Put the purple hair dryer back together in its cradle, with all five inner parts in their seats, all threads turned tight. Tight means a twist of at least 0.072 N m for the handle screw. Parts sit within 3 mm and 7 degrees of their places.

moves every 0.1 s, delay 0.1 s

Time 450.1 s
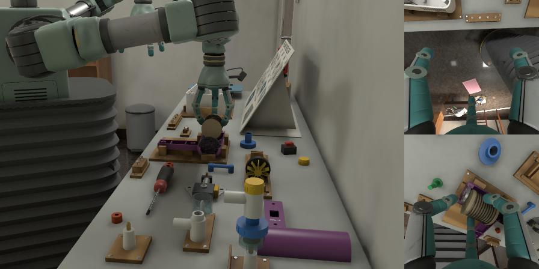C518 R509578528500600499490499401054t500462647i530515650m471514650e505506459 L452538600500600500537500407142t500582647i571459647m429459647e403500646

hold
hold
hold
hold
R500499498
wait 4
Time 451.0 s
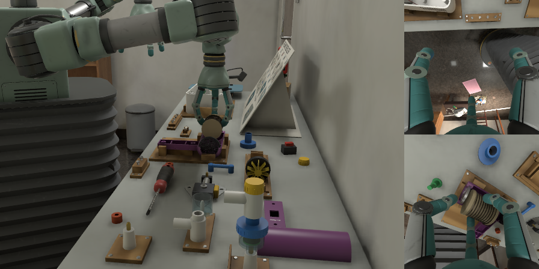C518 R509578528500600499490499401054t500462647i530515650m471514650e505506459 L452538600500600500537500407142t500582647i571459647m429459647e403500646

R499498499
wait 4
R500501499
R500503498
R500504498
R499504498
R499503499
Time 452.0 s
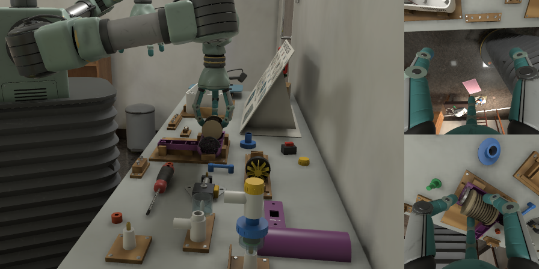C518 R510579528500600499490499401054t500462647i530515650m471514650e505507459 L452538600500600500537500407142t500582647i571459647m429459647e403500646

R499503499
R499504499
R499505499501499500500
R499506499
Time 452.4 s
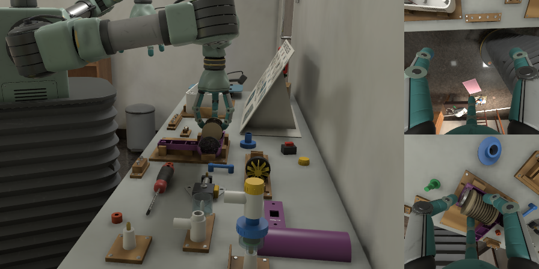C518 R510581528500600499490499401054t500462647i530515650m471514650e506508459 L452538600500600500537500407142t500582647i571459647m429459647e403500646

R499506499
R499505499
R499504499
R499503499
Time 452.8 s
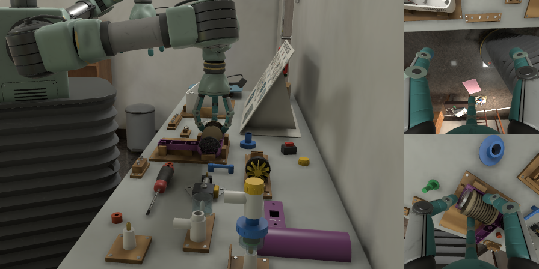C518 R510583528500600500491500400054t500462647i530515650m471514650e506510459 L452538600500600500537500407142t500582647i571459647m429459647e403500646

R500503499
hold
hold
R499499499
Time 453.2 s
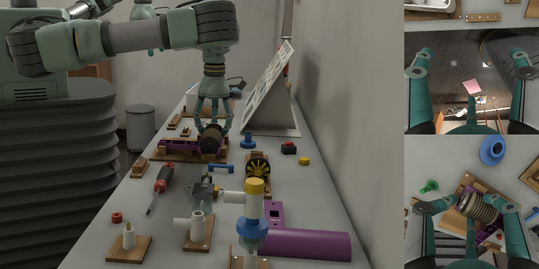C518 R510584528500600500491500400054t500462647i530515650m471514650e506510459 L452538600500600500537500407142t500582647i571459647m429459647e403500646

hold
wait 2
Ri493499499m507499499
Ri497499500m502500500
Rt500499500i501500500m499500500
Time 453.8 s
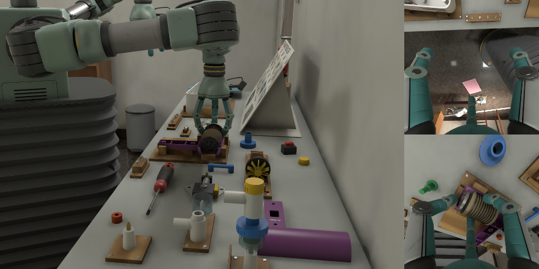C518 R510585528500600500491500400054t500462647i530515650m471514650e506511459 L452538600500600500537500407142t500582647i571459647m429459647e403500646

Rt500497500i502501500m498501500
Rt500496500i503502499m497502499
Rt500495500i504503499m497503499
Ri507505498m493505498
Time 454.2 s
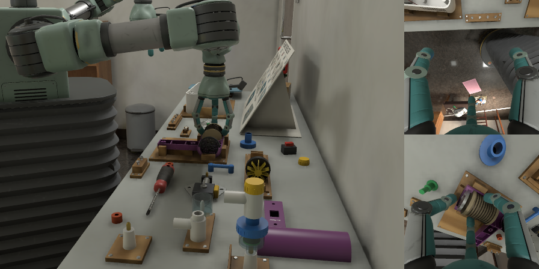C518 R510584528500600500491500400058t500459647i532516650m469515650e506510459 L452538600500600500537500407142t500582647i571459647m429459647e403500646

Rt500501500i503503497m497504498
Rt500503500i500502497m499502498
Rt500505500i497500498m502500498
Rt500504500
